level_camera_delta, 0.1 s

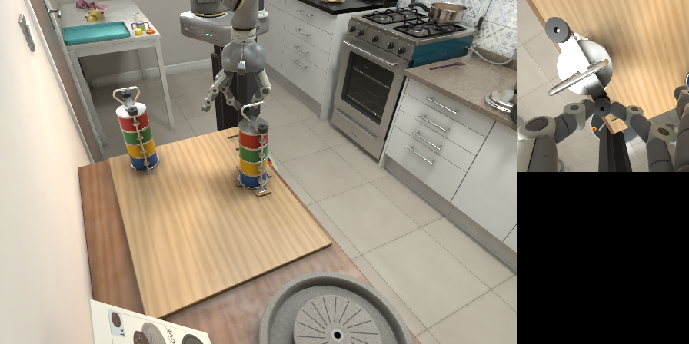R -33 443 830, 0 100 0, -100 0 8, 20, tips 0 -23 175, 30 104 172, 0 20 177, -30 104 172. Base. Camera 701, 1 64 77, 100 -1 0

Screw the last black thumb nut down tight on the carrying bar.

R500499500500548500485t500509497i500496502m500487495r500496502 B500500500
